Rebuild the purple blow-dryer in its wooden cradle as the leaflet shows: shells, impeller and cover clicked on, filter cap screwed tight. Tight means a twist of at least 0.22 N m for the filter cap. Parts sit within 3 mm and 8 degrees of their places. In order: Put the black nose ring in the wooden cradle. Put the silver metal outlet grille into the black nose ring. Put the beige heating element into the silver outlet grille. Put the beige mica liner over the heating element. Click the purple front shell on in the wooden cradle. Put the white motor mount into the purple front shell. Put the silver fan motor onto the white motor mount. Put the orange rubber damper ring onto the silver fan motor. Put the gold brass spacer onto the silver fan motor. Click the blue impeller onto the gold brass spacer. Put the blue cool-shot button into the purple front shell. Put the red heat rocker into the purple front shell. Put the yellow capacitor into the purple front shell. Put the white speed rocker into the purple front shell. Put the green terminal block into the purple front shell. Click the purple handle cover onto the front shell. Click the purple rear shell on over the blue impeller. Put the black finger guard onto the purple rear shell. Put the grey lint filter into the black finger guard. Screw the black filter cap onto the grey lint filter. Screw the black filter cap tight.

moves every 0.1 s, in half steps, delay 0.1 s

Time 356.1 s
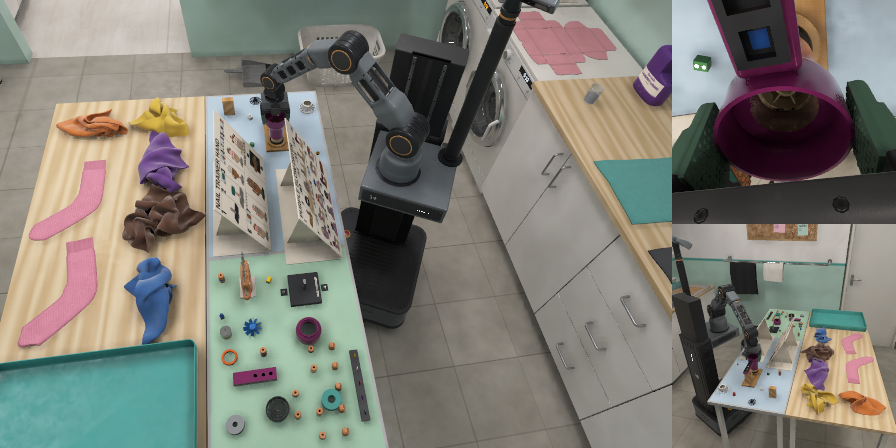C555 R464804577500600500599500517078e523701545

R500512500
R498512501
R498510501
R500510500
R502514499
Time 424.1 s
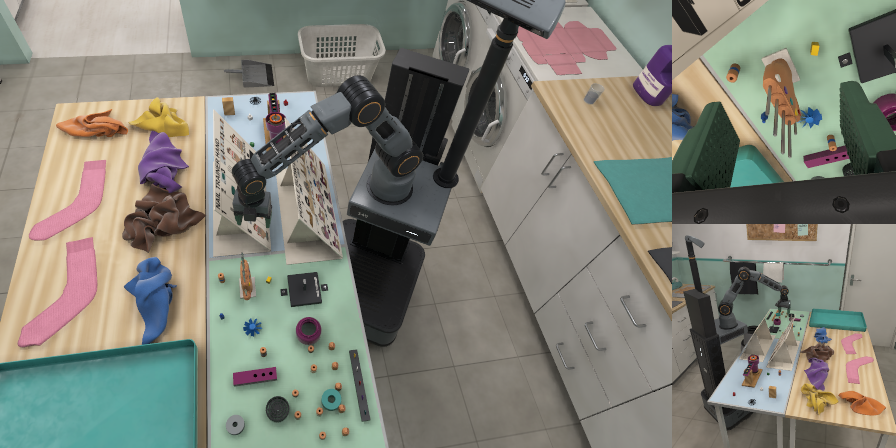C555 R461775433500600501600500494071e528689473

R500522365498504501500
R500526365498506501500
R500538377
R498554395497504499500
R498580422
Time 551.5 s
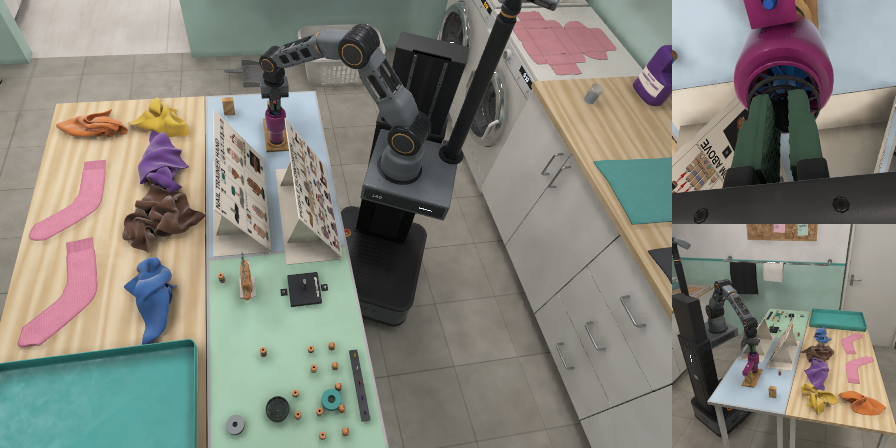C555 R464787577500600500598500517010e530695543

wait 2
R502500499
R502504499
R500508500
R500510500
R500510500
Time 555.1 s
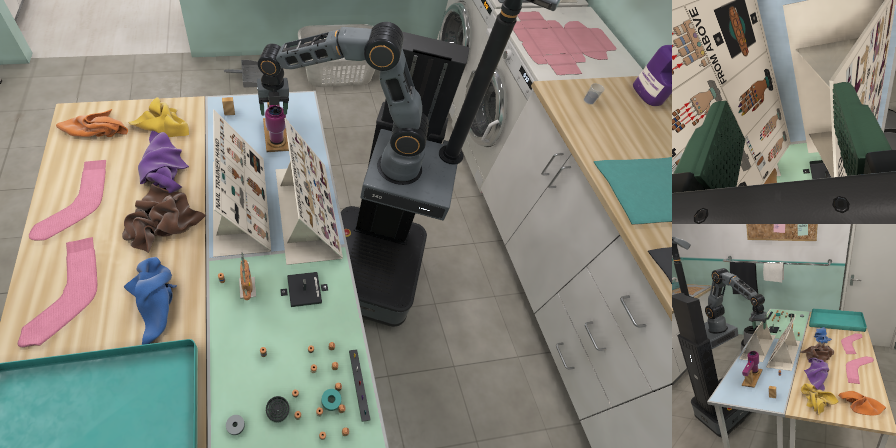C555 R467760540500600500599500516063e546681525

R498500492
hold
hold
B501500500
B508500504
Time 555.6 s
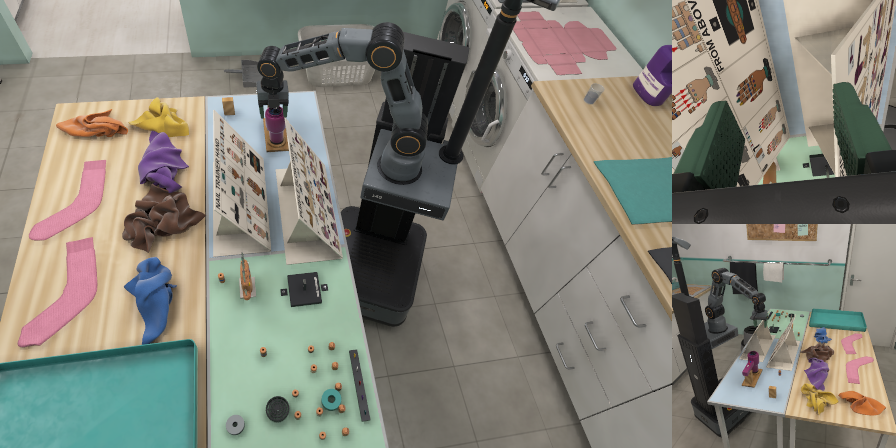C555 R467760538500600500599500516063e546681524

B522500510
R500500496 B536501518
B548501525
B555502528
B558502528
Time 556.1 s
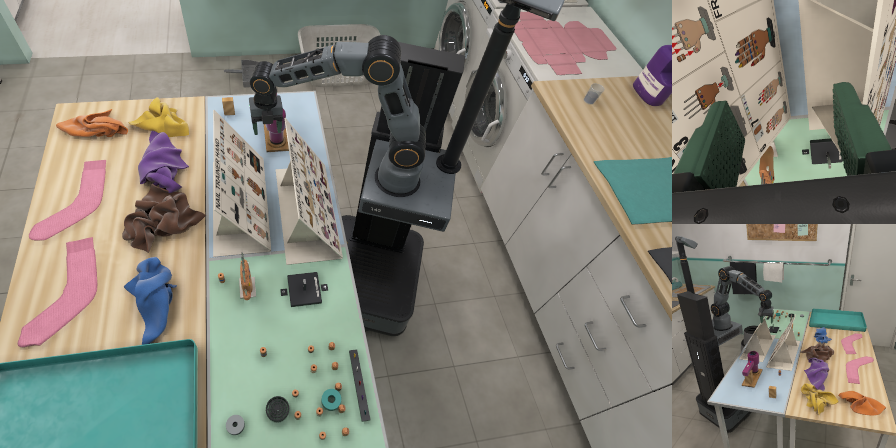C555 R462760511500600500597500523063e542681503

B556502526
B549501521
B537501516
B522500510
B511500501
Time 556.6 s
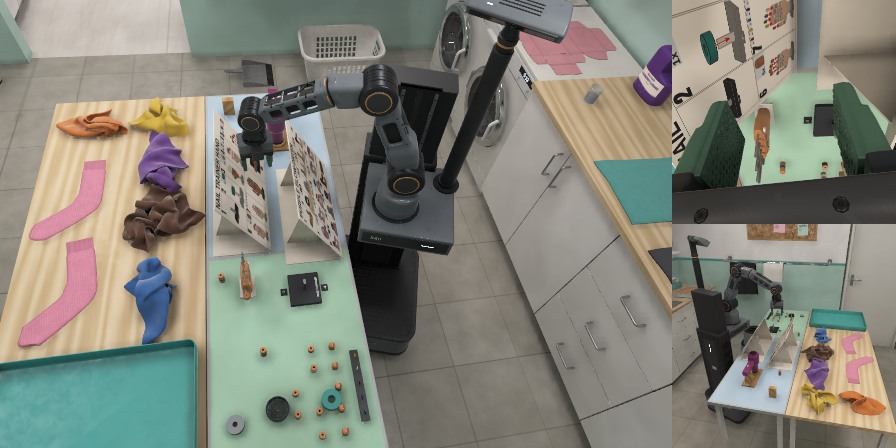C555 R459760480500600500595500530063e539681478

B512500489
B524500477
B538499464
R498500496 B550498454
B557497448
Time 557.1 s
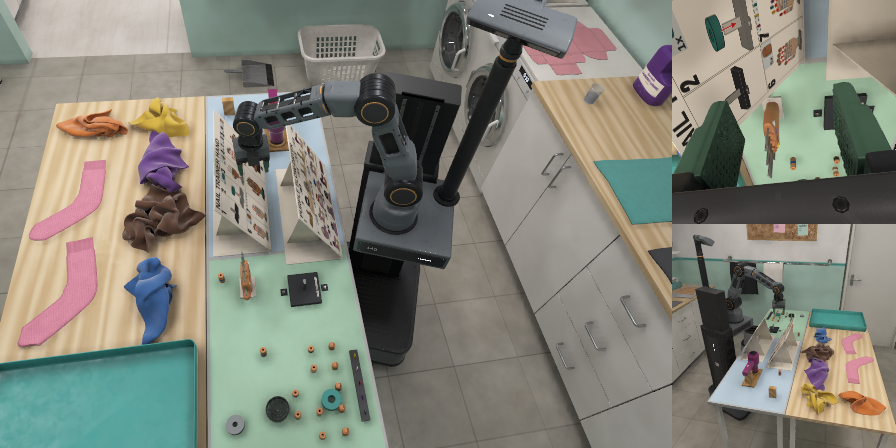C555 R456759476500600500598500521063e536681466

B559497447
R500500500 B559497449
B553498454
B543498463
B531499473
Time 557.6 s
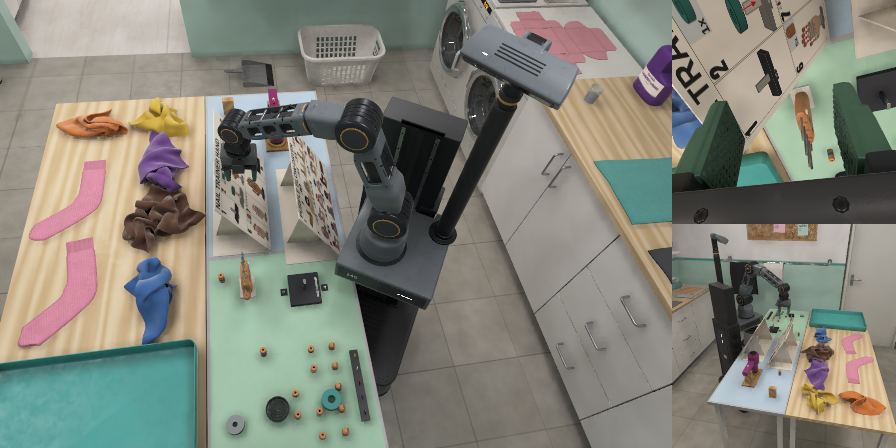C555 R449760469500600500600500503063e525681445

B517500486
R500500500
hold
hold
hold
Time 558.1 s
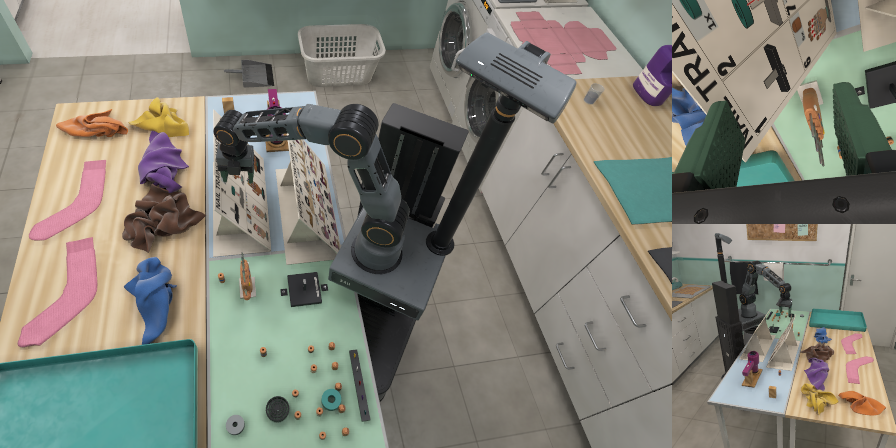C555 R448760468500600500600500501063e524681442

hold
hold
hold
R500500496
R502502474
R503504445
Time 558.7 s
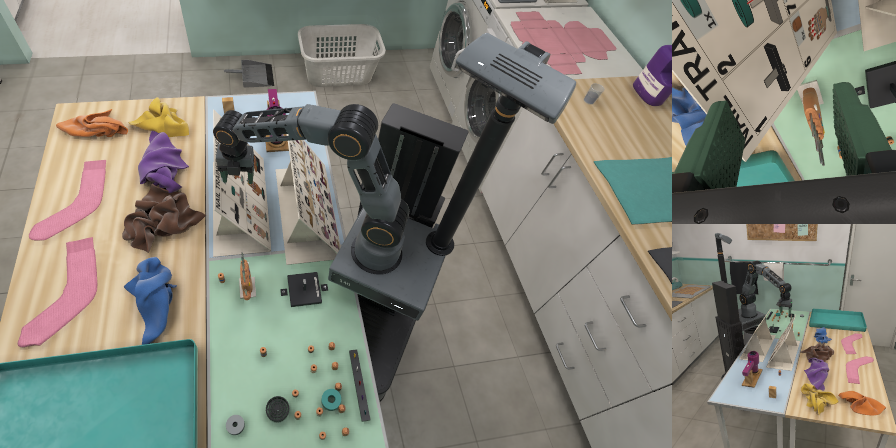C555 R448760467500600500600500501063e524680441

R505506410
R506508385
R509520372500502500500
R508532370
R508546370
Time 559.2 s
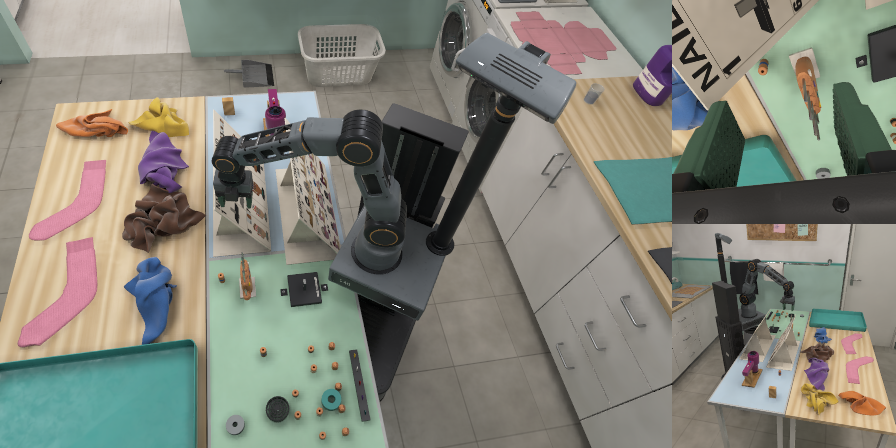C555 R449762444500600501600500500063e527679435

R506554376497500499500
R507558377
R507560377
R508562375498502501500
R507562377
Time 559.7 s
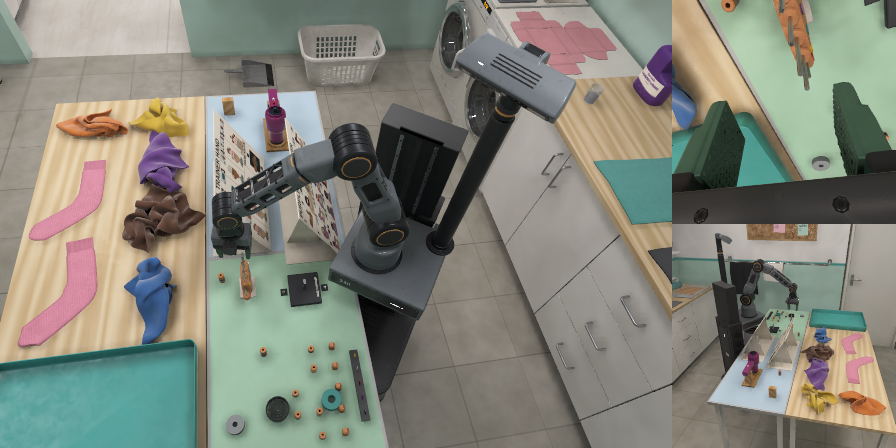C555 R452776410500600501600500500063e522681425

R507564377
R507564377
R507566377
R506566380
R506566380497502499500
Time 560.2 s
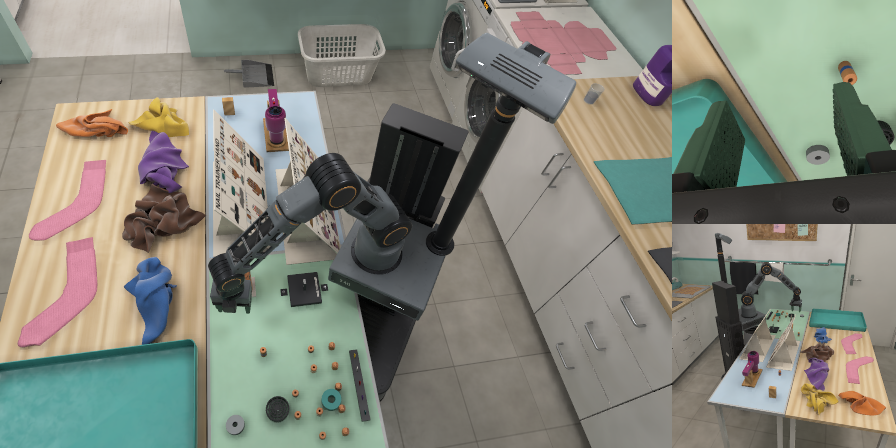C555 R454795375500600501600500499063e510693406

R508566379
R508566379
R508566379
R507566377
R506566380498502501500
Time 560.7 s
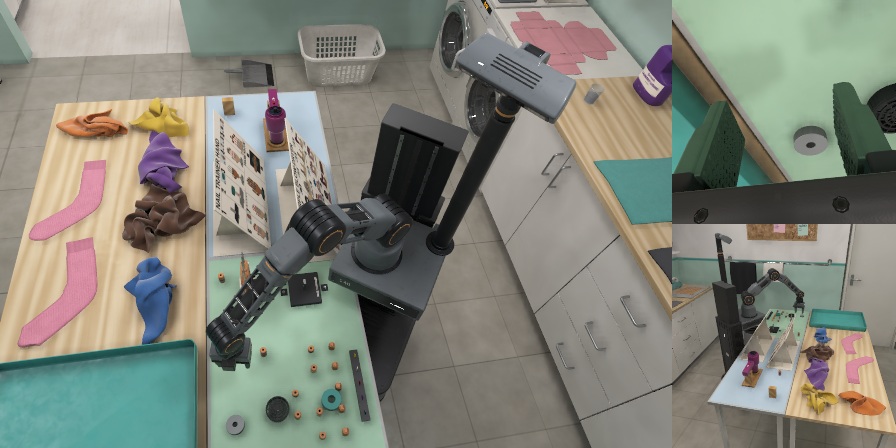C555 R456812343501600500600499498063e505712386

R507562386
R505556396
R505544421
R503530449
R501514475
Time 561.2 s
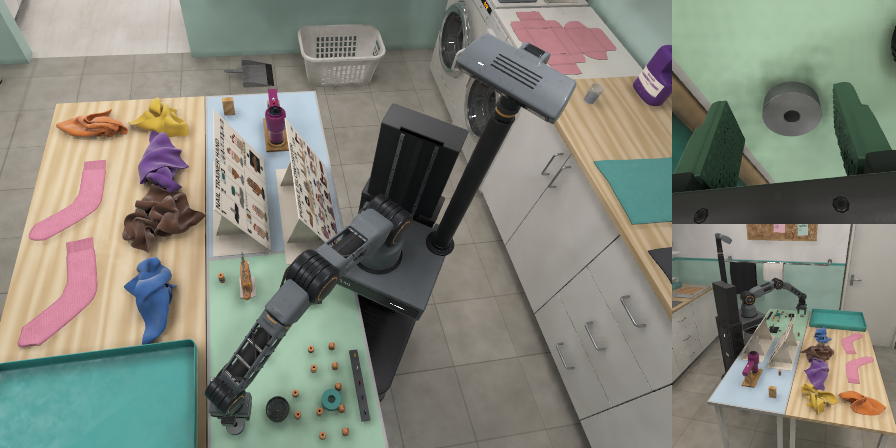C555 R458825319500600501600500497063e505732374

hold
hold
hold
R499512494
R499524489
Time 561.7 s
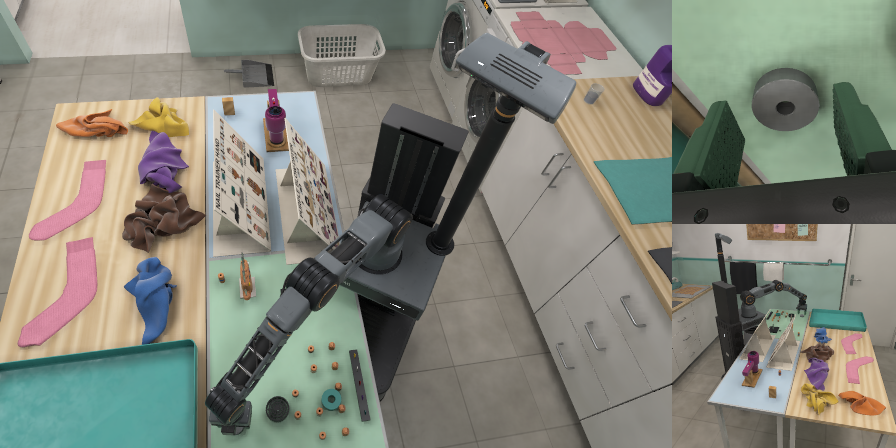C555 R458828315500600500600500497063e505737372

R500530491
R498524496
R500514500
hold
hold
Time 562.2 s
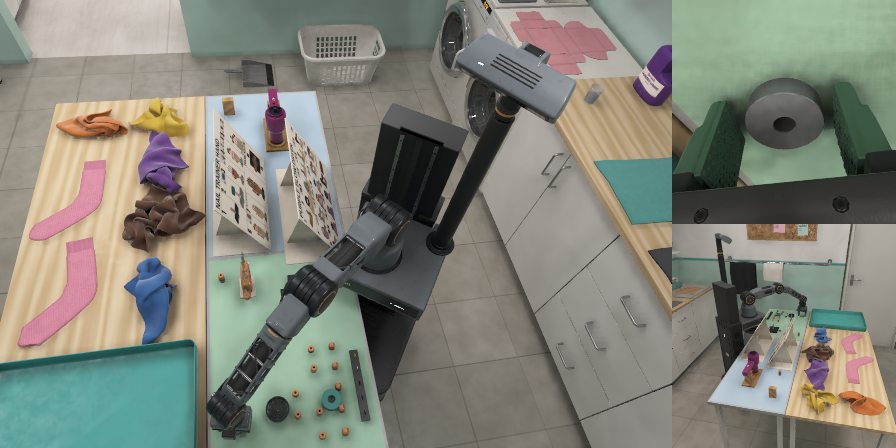C555 R458833314500600500600500497063e505742372

R500500500500500500477
hold
hold
hold
hold
hold
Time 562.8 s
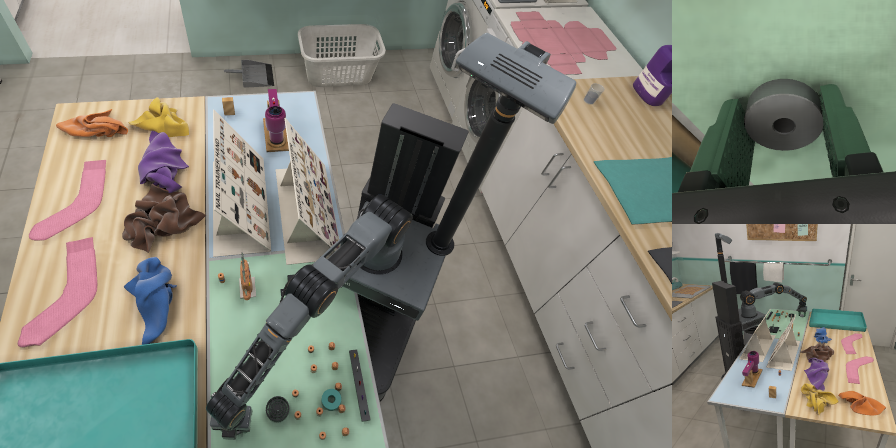C555 R458833314500600500600500497047e505742372

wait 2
R499476503
R499452507
R498440528
R500444552
R497444578
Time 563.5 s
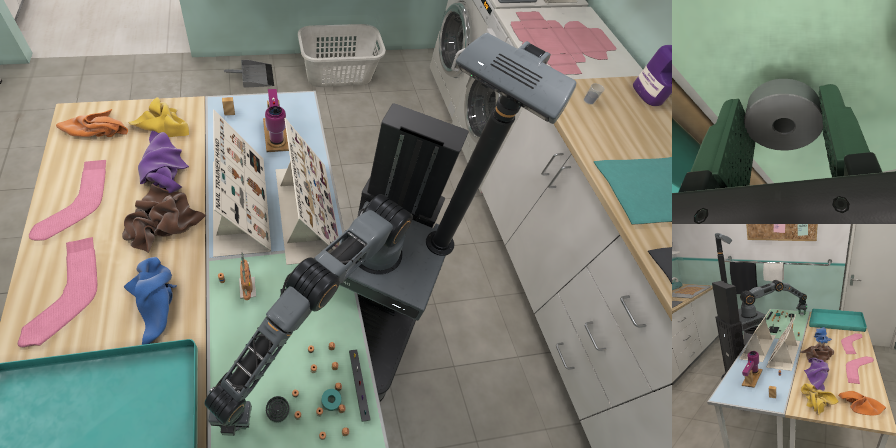C555 R458824318500600500600500497047e505728375

R497442598
R498440609
R497438616
R498438618
R498438618
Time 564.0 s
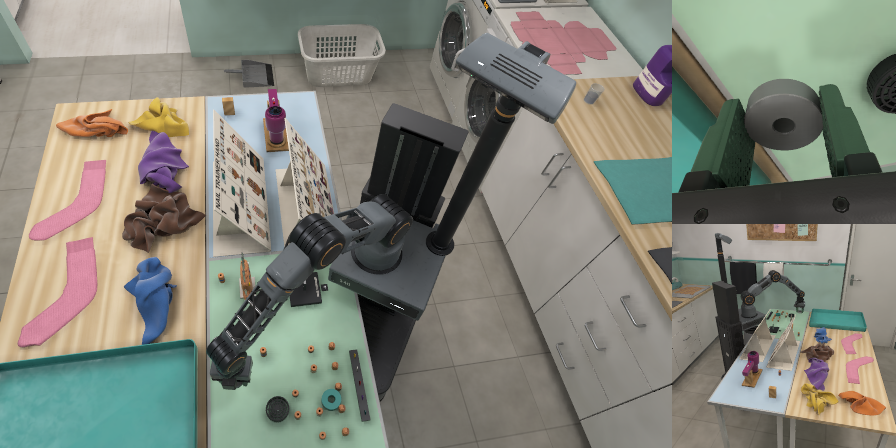C555 R457808345500600499600500497047e507703392

R497438616
R496438619503498501500
R496438619
R498438618
R497438616
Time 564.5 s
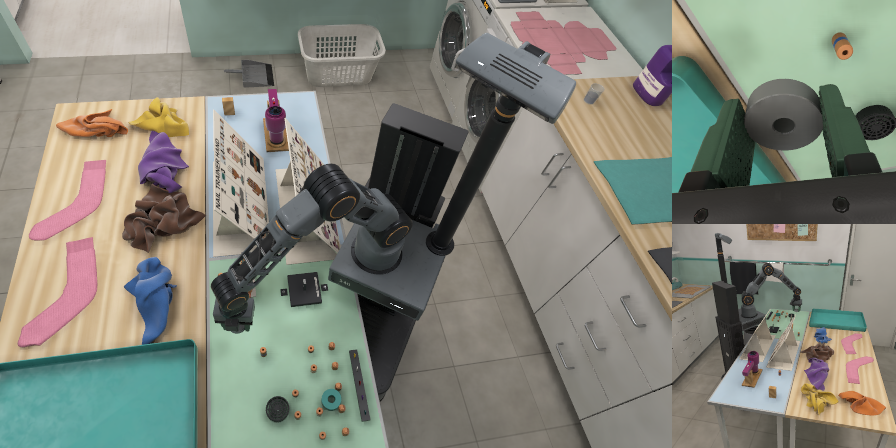C555 R456793373499600499600501498047e513690408

R496440619
R495448622
R496458623
R496470628
R495480631502498499500
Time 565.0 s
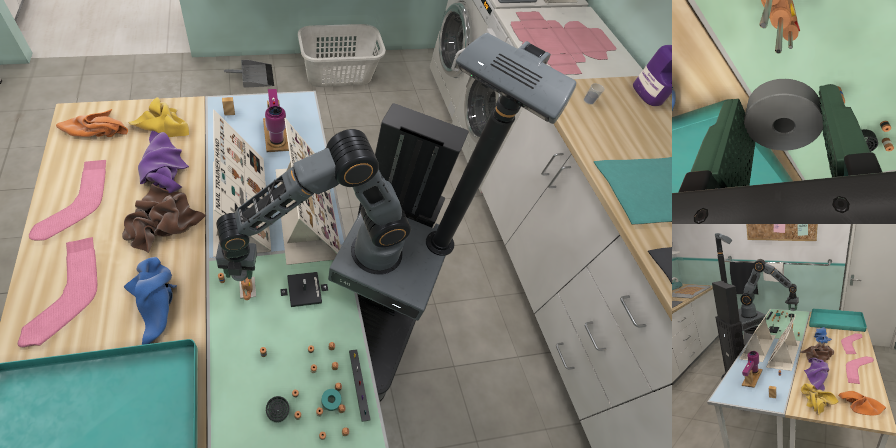C555 R455777408499600499600501498047e525680426

R494484633
R495486635
R495488635
R494490633
R494494633
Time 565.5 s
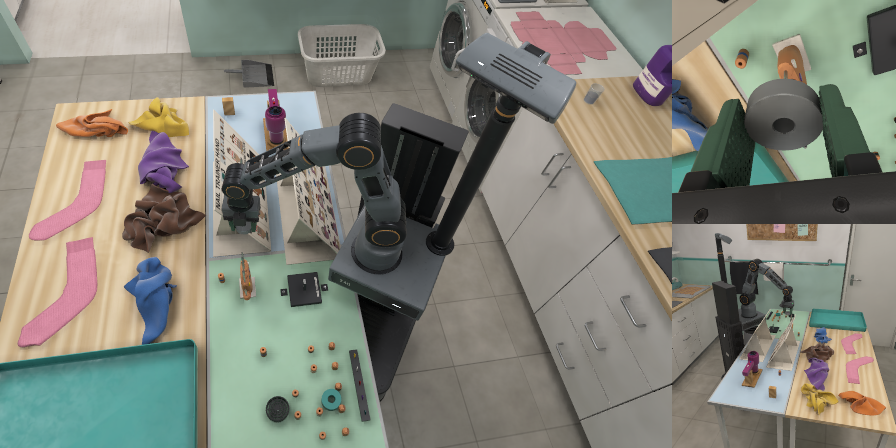C555 R454774439500600499600500499047e526679434

R495500635
R496502637
R495504635504498498500
R495504635
R494504633
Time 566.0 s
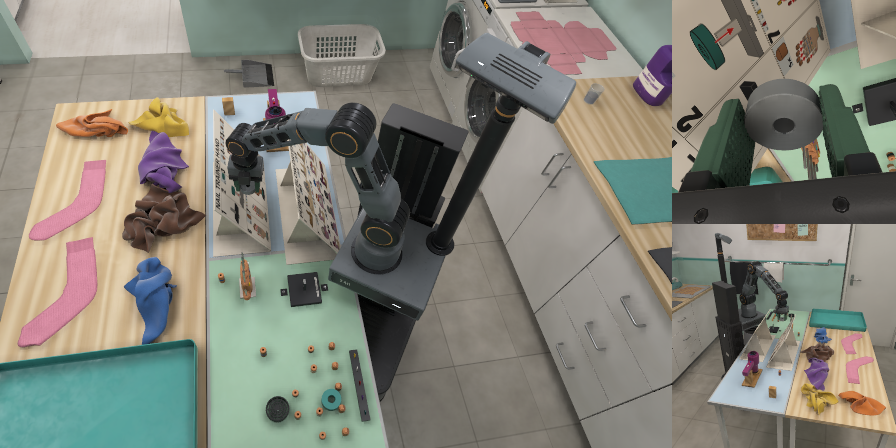C555 R453774474500600499600500499047e522682446

R498504627
R498504615
R497502587
R496502558
R498502530
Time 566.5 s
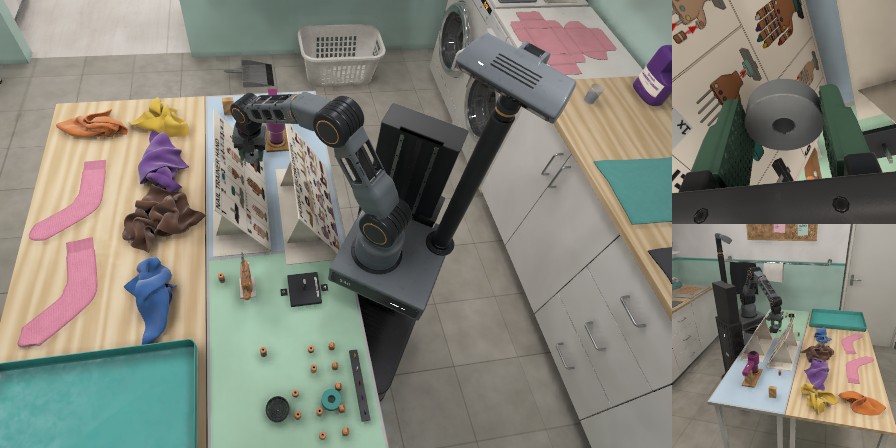C555 R452774506500600499600500500047e515690461

hold
hold
hold
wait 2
R497498499
hold
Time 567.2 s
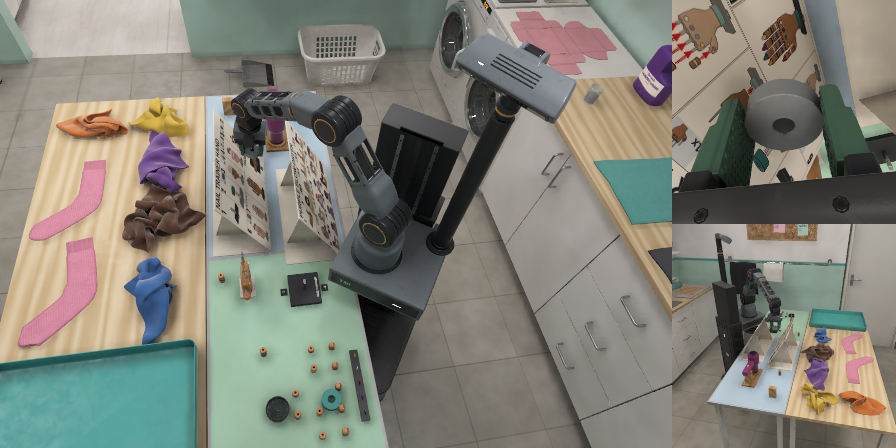C555 R452775508500600500600500500047e514691461

R499500498
hold
hold
B499500501
B492500509
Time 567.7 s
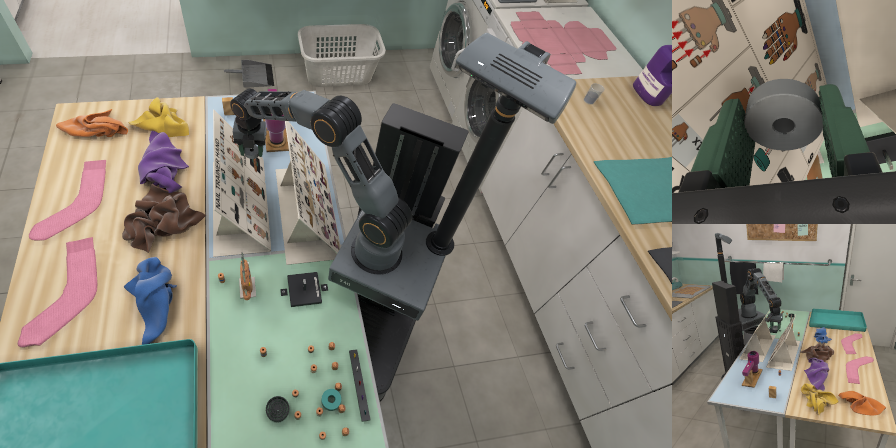C555 R452775508500600500600500500047e514691461

B478500523
B463499541
R502500504 B451497555
R500500500 B444496562
R499500498500498500500 B443496560
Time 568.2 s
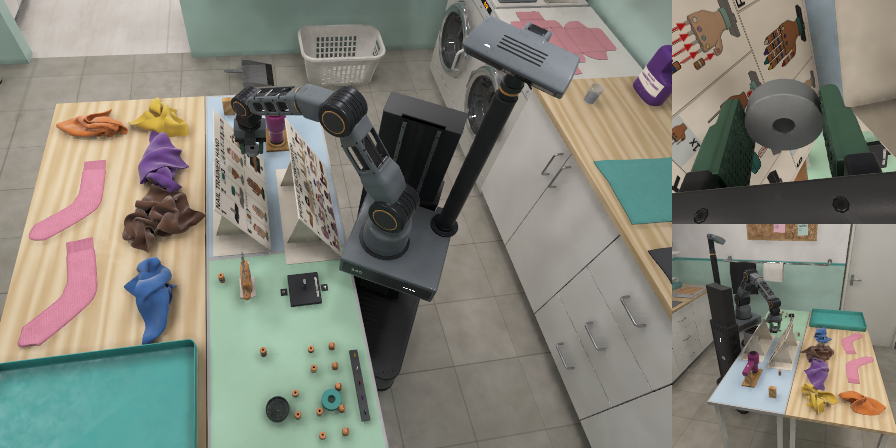C555 R451775511500600500599500514047e520691474

B448497554
B456497544
B470498531
B485499513
R499500498500502500500 B490499499
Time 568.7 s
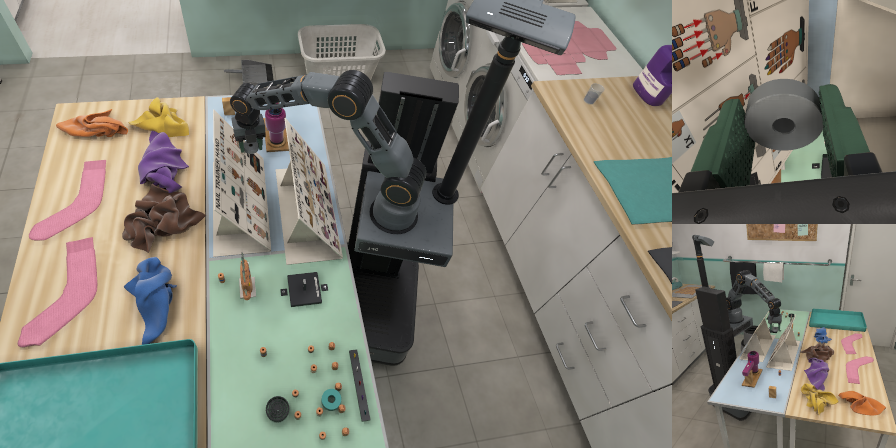C555 R450775514500600500596500528047e523691486

B482499492
B468500488
B455500485
B446500483
B441500483
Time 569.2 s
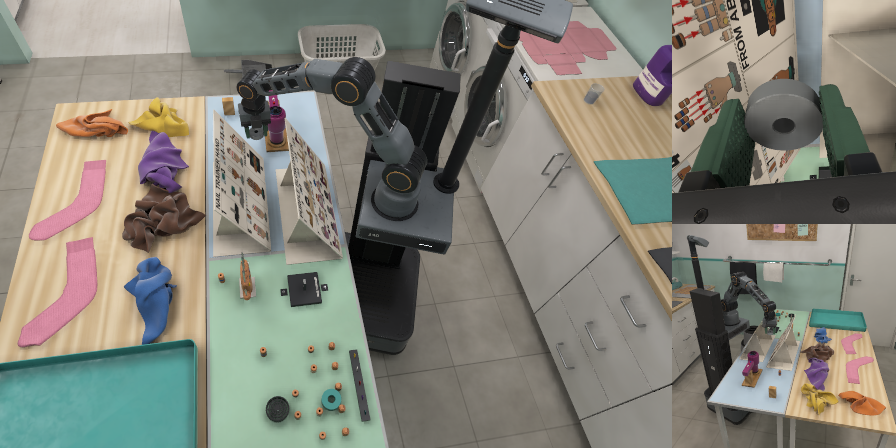C555 R454775536500600500597500524047e526691506

B439500481
B442500482
B449500483
B458500486
B470500490
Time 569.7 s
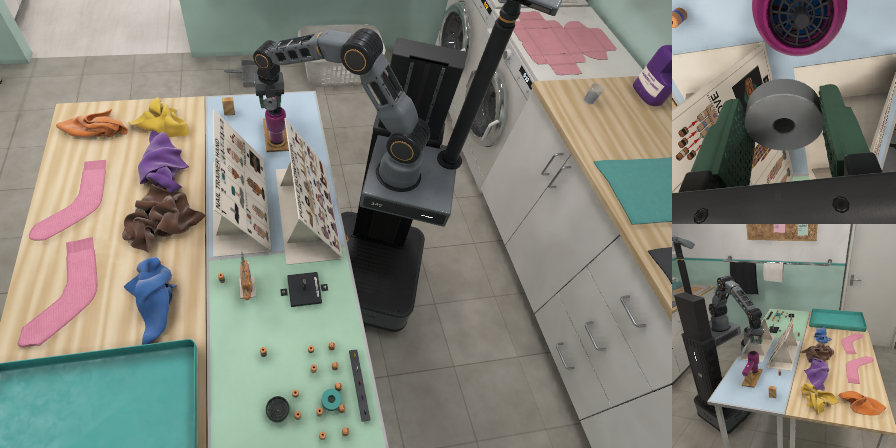C555 R462775571500600499598500518047e532691537

B485500495
hold
hold
hold
hold
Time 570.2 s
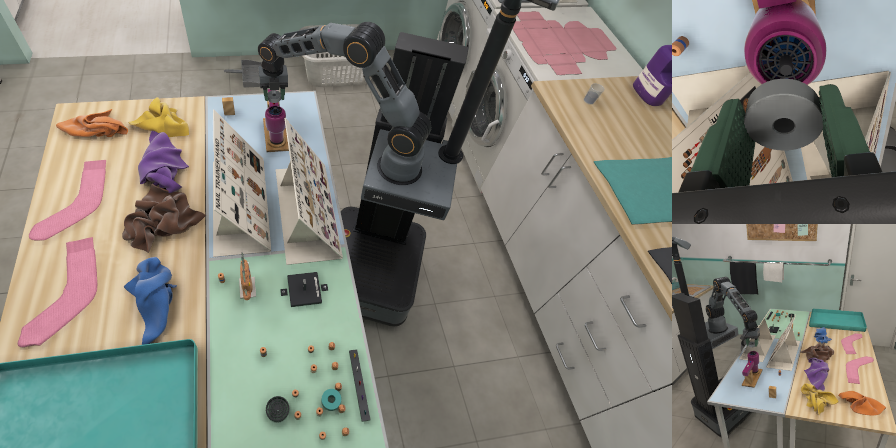C555 R464775576500600500599500517047e533691541

hold
hold
hold
R502522504
R503544505
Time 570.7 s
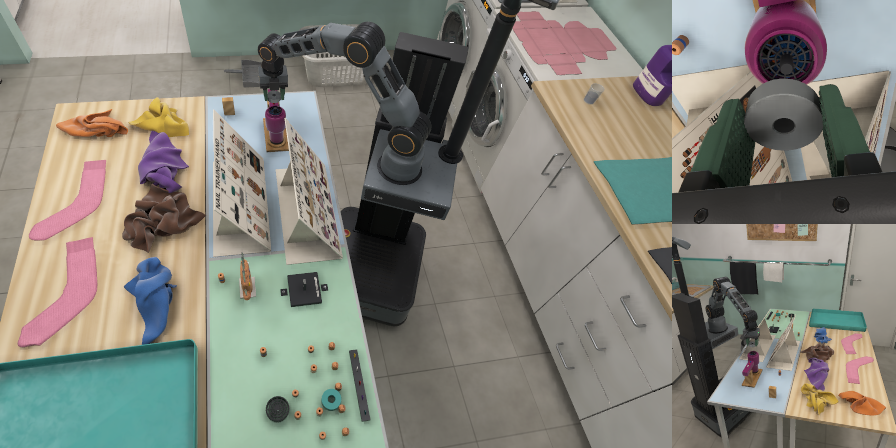C555 R464776576500600500598500517047e533691541

R502550504
R501538502
R502522499
hold
R501500502
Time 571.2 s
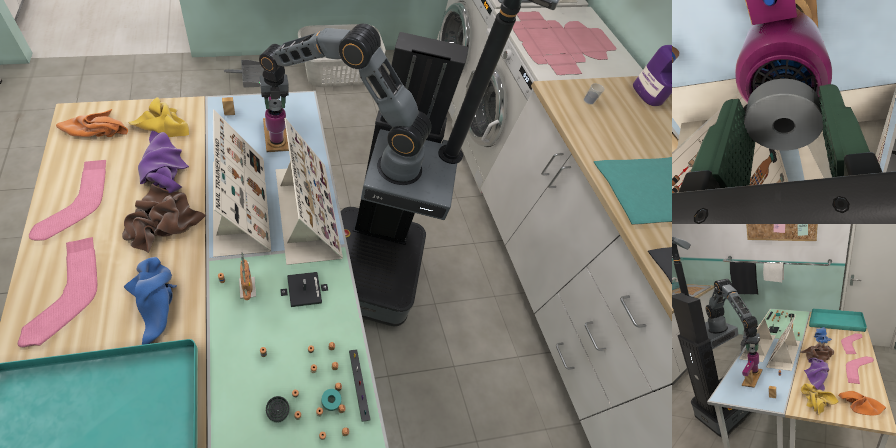C555 R464785576500600500598500517047e531694543

hold
hold
hold
R499502498
R499506498
R499508498
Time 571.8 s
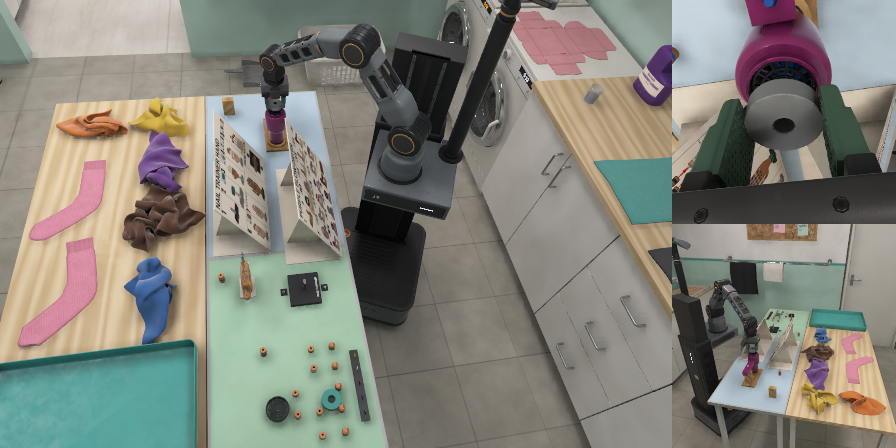C555 R464785577500600500598500517047e531694543

R500510500
R500512500
R500512500
R499510498
R499510498
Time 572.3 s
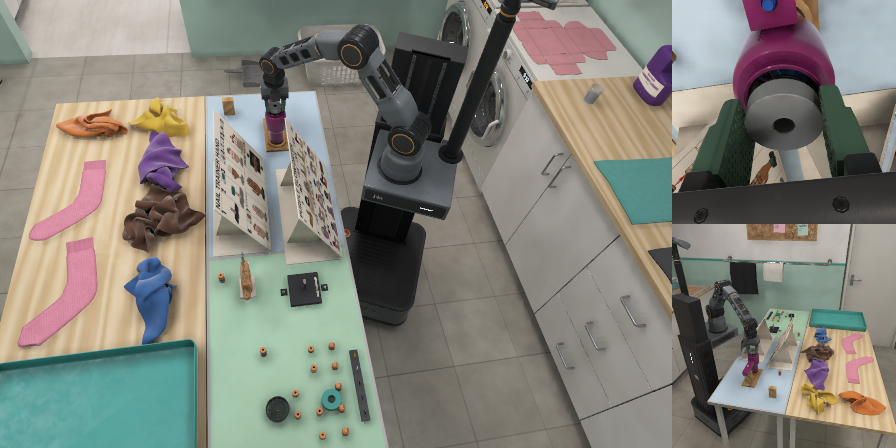C555 R464788577500600500598500517047e530695543

R500512500
R500512500
R500510500
R500508500
hold
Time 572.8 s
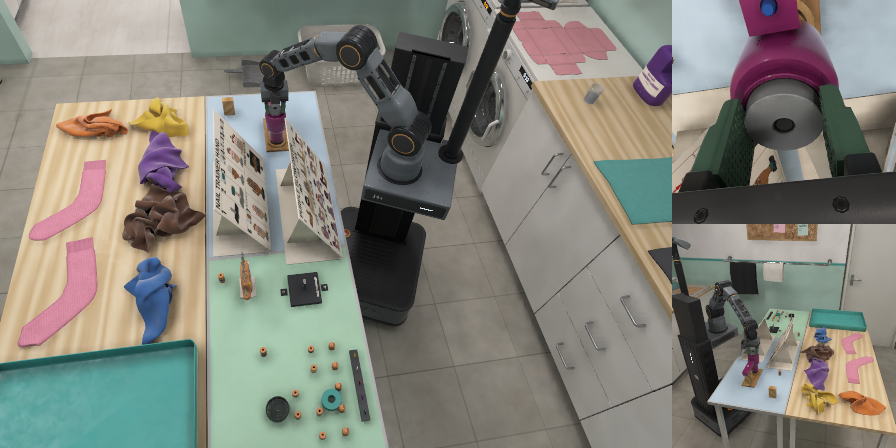C555 R464791576500600500598500517047e528696544

hold
R500502500500500500510
R500502500502500499508
hold
hold
hold
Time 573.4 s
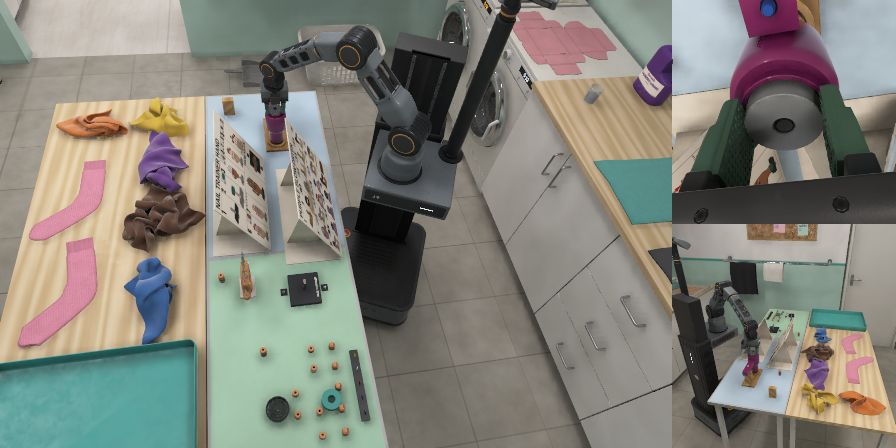C555 R464791576500600500598500517055e528696544

hold
hold
hold
R499476498
R499452494
R494442476501498502500
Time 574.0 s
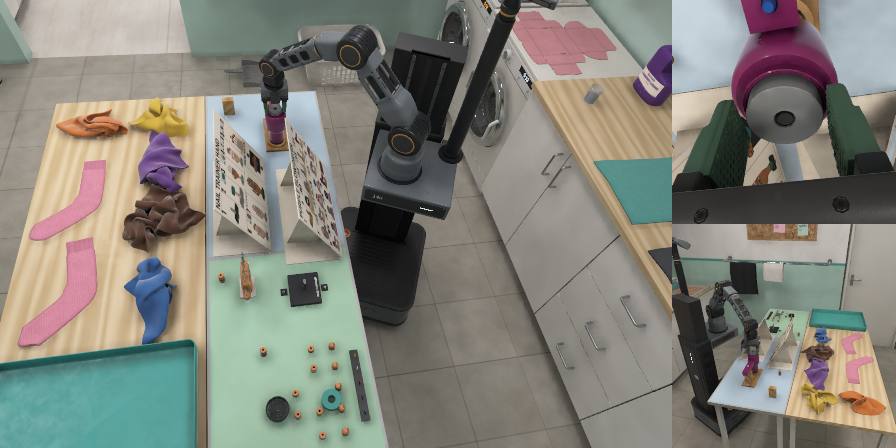C555 R464786576501600500598499517055e530694542

R485450454500496500515
R477460424500492500500
R469466401498490501500
R465464383498490501500
R461464376500490500500
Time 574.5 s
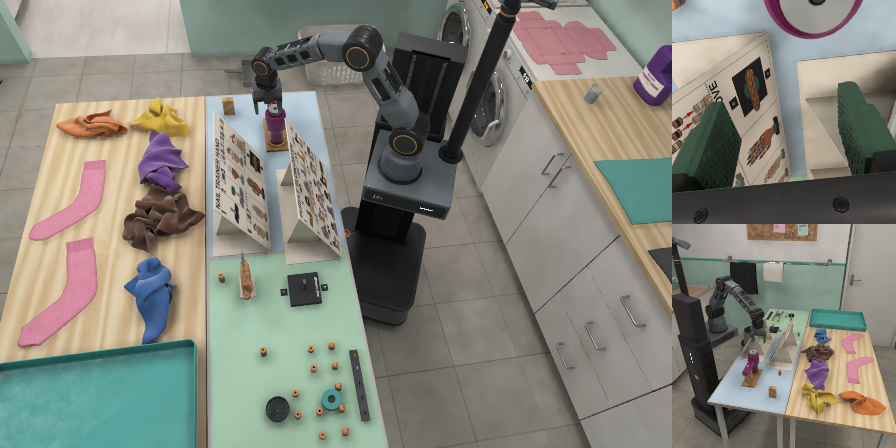C555 R459776558500600500597500523070e532690535

R460464374500490500500
R461464372500488500500
R462464373497488499500
R462464373497490499500
R464466381498490501500
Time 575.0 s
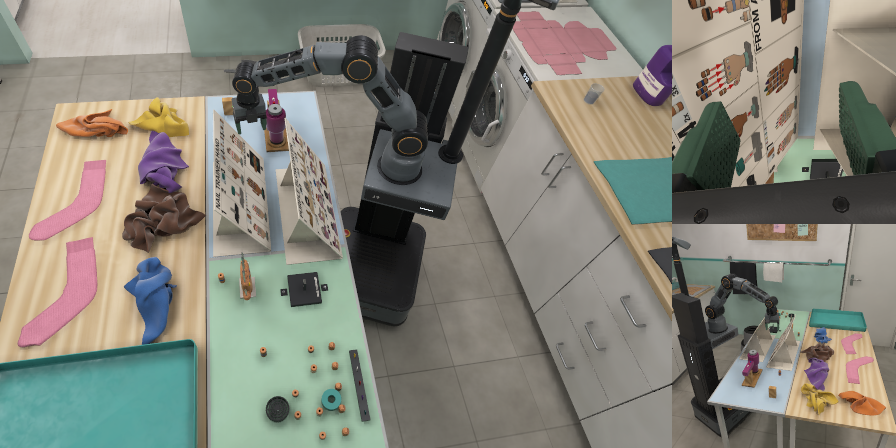C555 R447765521500600500594500534070e529691520

R467470391500490500500
R473478417500492500500
R482486444
R492492475498498501500
hold
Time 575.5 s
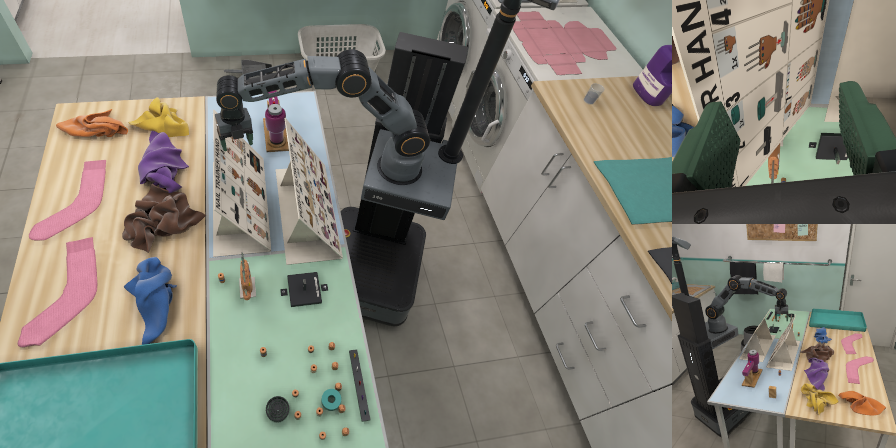C555 R442760501500600501592500539070e524695512

hold
R500500500
hold
hold
hold
R501500502
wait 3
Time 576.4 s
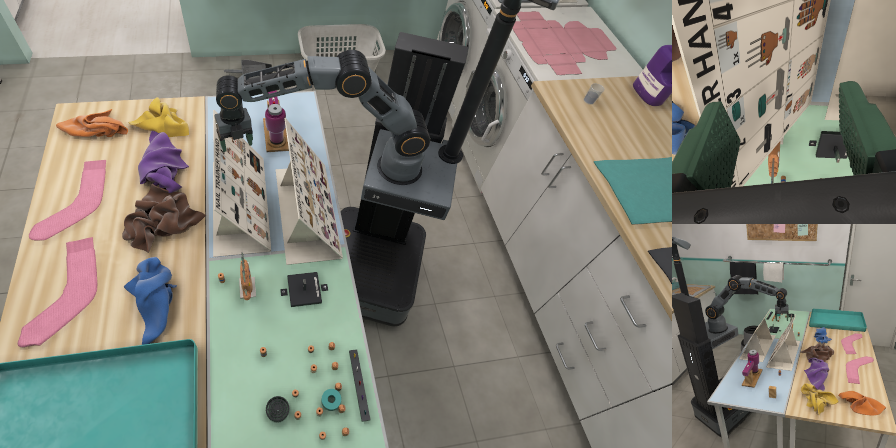C555 R442760502500600500592500539070e525695512

B503500499
B512500499
R499500498 B525500500
B537500501
B548500502
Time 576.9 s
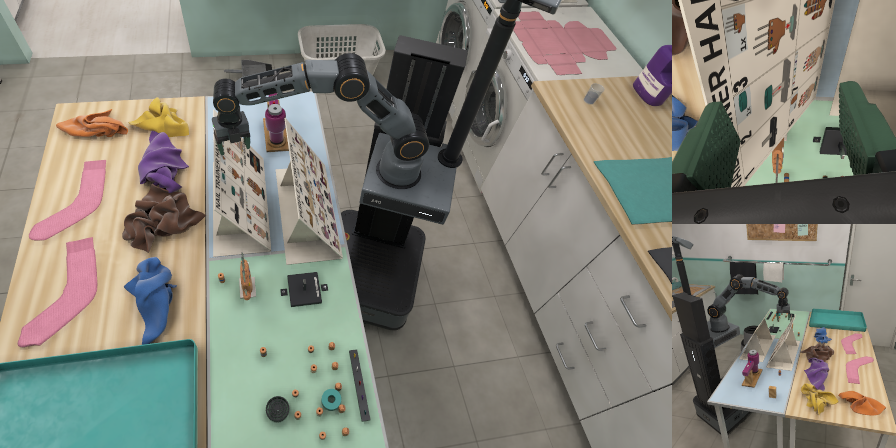C555 R439760493500600500592500539070e522695503

B556500502
B561500501
B564500501
B564500500
B560500500
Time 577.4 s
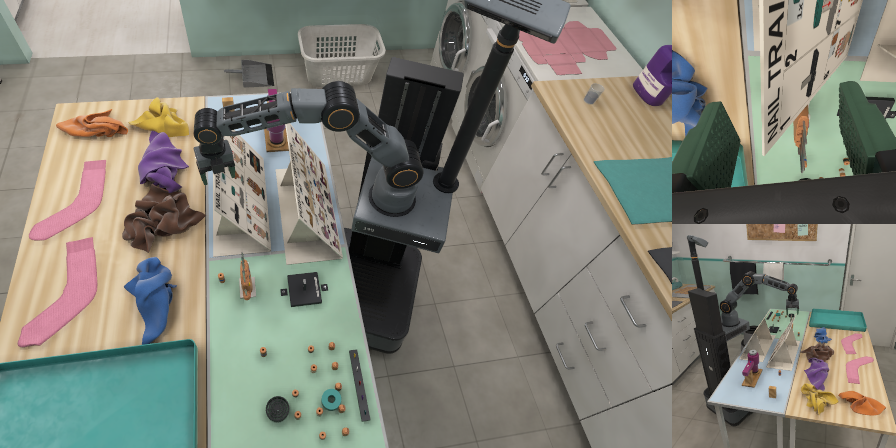C555 R431760461500600500592500539070e514695472

B553500500
B543500500
B532500500
B520500500
hold
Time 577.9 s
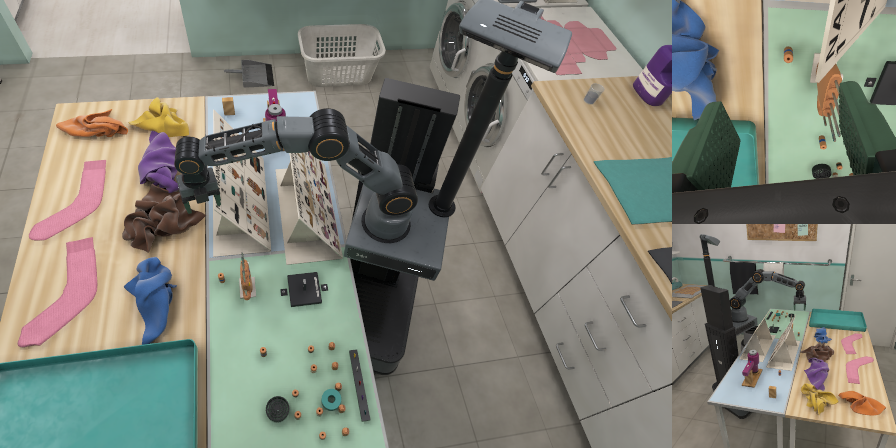C555 R426760441500600500592500539070e509695452

hold
hold
hold
hold
hold
